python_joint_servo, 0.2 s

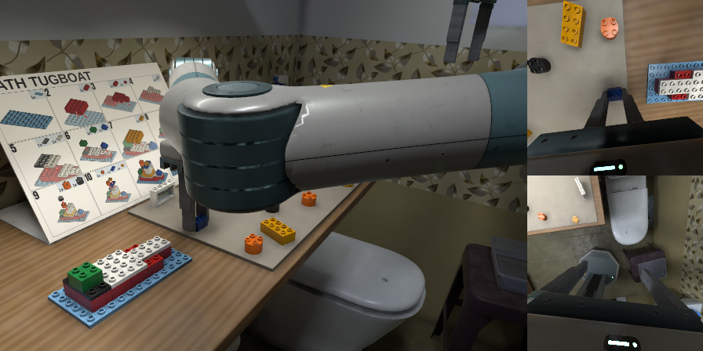R joints 123 41 -83 123 -53 99 -93, 407 -167 322, 0 0 -100, 0 -100 0, 128. L joints 79 65 -79 98 -95 91 51, 583 463 24, 0 0 -100, -32 95 0, 31. Torso joints 681. Camera 32 829 385, 66 -65 -38, -68 -73 5
right.servo_j([2.149, 0.713, -1.447, 2.143, -0.924, 1.733, -1.629])
right.gripper.move(0.128)
left.servo_j([1.374, 1.133, -1.384, 1.708, -1.654, 1.592, 0.889])
left.gripper.move(0.031)
torso.move(0.681)

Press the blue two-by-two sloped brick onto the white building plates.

left.servo_j([1.409, 1.142, -1.367, 1.711, -1.631, 1.638, 0.817])
left.gripper.move(0.000)
